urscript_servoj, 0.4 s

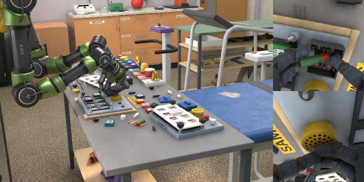R joints -7 -9 123 11 -68 -156, 469 -89 847, 5 45 -89, -99 11 0, 0, tips 0 -5 127, 12 3 126, -12 3 131. L joints -37 8 109 -22 -91 -143, 455 -22 844, -11 -1 -99, 99 9 -11, 35, tips 0 27 144, 12 -24 145, -12 -25 146. Torso joints 577. Base. Camera 69 -1721 1387, 28 91 -30, 95 -30 -3
servoj([-0.1278, -0.1511, 2.1387, 0.1992, -1.1922, -2.7304]) # right
rq_move(255) # right
set_thumb([0.000, -0.005, 0.127]) # right
set_index([0.012, 0.003, 0.126]) # right
set_middle([-0.012, 0.003, 0.131]) # right
servoj([-0.6460, 0.1372, 1.9039, -0.3845, -1.5799, -2.5001]) # left
rq_move(185) # left
set_thumb([0.000, 0.027, 0.144]) # left
set_index([0.012, -0.024, 0.145]) # left
set_middle([-0.012, -0.025, 0.146]) # left
set_torso([0.577])
set_base([0.000, 0.000, 0.0000])

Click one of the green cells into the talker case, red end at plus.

servoj([-0.1228, -0.1550, 2.1232, 0.2094, -1.1764, -2.7385]) # right
set_index([0.012, 0.004, 0.130]) # right
set_middle([-0.012, 0.002, 0.131]) # right
servoj([-0.6504, 0.1320, 1.9099, -0.3822, -1.5799, -2.5040]) # left
rq_move(164) # left
set_thumb([0.000, 0.032, 0.145]) # left
set_index([0.012, -0.031, 0.146]) # left
set_middle([-0.012, -0.031, 0.147]) # left
set_base([0.000, 0.000, -0.0003])
